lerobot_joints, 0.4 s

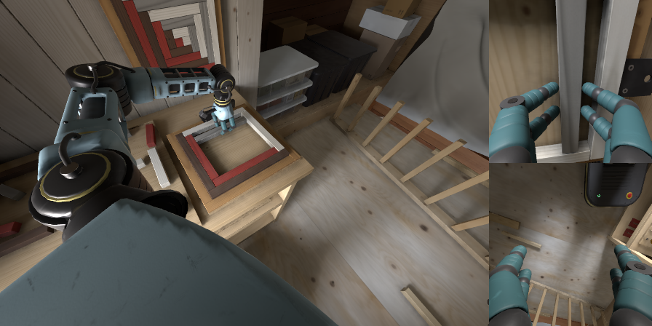R joints 118 98 -99 135 101 -106 -51, 310 -350 210, 0 0 -100, 0 100 0, 112, tips 19 -66 131, 19 66 131, -19 66 131, -19 -66 131. L joints 86 71 -100 90 -100 76 92, 483 448 42, 4 13 -99, 32 94 14, 30, tips 18 23 131, 19 -23 131, -19 -23 131, -19 23 131. Torso joints 603. Base. Head 38 55. Camera 109 45 552, 45 35 -82, 61 -79 0
{"right_j1.pos": 117.8, "right_j2.pos": 97.9, "right_j3.pos": -98.9, "right_j4.pos": 135.0, "right_j5.pos": 100.8, "right_j6.pos": -105.7, "right_j7.pos": -51.2, "right_grip.pos": 100, "right_thumb_x.pos": 18.6, "right_thumb_y.pos": -65.9, "right_thumb_z.pos": 131.1, "right_index_x.pos": 18.6, "right_index_y.pos": 65.8, "right_index_z.pos": 131.2, "right_middle_x.pos": -18.6, "right_middle_y.pos": 65.7, "right_middle_z.pos": 131.2, "right_ring_x.pos": -18.6, "right_ring_y.pos": -65.7, "right_ring_z.pos": 131.2, "left_j1.pos": 85.8, "left_j2.pos": 71.2, "left_j3.pos": -100.4, "left_j4.pos": 89.7, "left_j5.pos": -99.6, "left_j6.pos": 75.8, "left_j7.pos": 92.1, "left_grip.pos": 27, "left_thumb_x.pos": 18.4, "left_thumb_y.pos": 23.2, "left_thumb_z.pos": 130.7, "left_index_x.pos": 18.6, "left_index_y.pos": -23.0, "left_index_z.pos": 130.5, "left_middle_x.pos": -18.6, "left_middle_y.pos": -23.0, "left_middle_z.pos": 130.7, "left_ring_x.pos": -18.6, "left_ring_y.pos": 23.1, "left_ring_z.pos": 131.1, "t1.pos": 603.1, "forward.pos": 0.0, "left.pos": 0.0, "turn_left.pos": 0.0, "pan.pos": 37.9, "tilt.pos": 55.1}

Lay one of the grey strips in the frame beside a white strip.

{"right_j1.pos": 117.8, "right_j2.pos": 97.9, "right_j3.pos": -98.9, "right_j4.pos": 134.9, "right_j5.pos": 100.8, "right_j6.pos": -105.7, "right_j7.pos": -51.2, "right_grip.pos": 100, "right_thumb_x.pos": 18.6, "right_thumb_y.pos": -65.8, "right_thumb_z.pos": 131.2, "right_index_x.pos": 18.6, "right_index_y.pos": 65.7, "right_index_z.pos": 131.2, "right_middle_x.pos": -18.6, "right_middle_y.pos": 65.7, "right_middle_z.pos": 131.2, "right_ring_x.pos": -18.6, "right_ring_y.pos": -65.7, "right_ring_z.pos": 131.2, "left_j1.pos": 86.4, "left_j2.pos": 71.3, "left_j3.pos": -102.0, "left_j4.pos": 94.2, "left_j5.pos": -111.7, "left_j6.pos": 76.9, "left_j7.pos": 99.5, "left_grip.pos": 29, "left_thumb_x.pos": 18.4, "left_thumb_y.pos": 23.6, "left_thumb_z.pos": 130.7, "left_index_x.pos": 18.6, "left_index_y.pos": -23.5, "left_index_z.pos": 130.4, "left_middle_x.pos": -18.6, "left_middle_y.pos": -24.7, "left_middle_z.pos": 130.8, "left_ring_x.pos": -18.6, "left_ring_y.pos": 24.6, "left_ring_z.pos": 131.1, "t1.pos": 603.1, "forward.pos": 0.0, "left.pos": 0.0, "turn_left.pos": 0.0, "pan.pos": 37.8, "tilt.pos": 55.0}
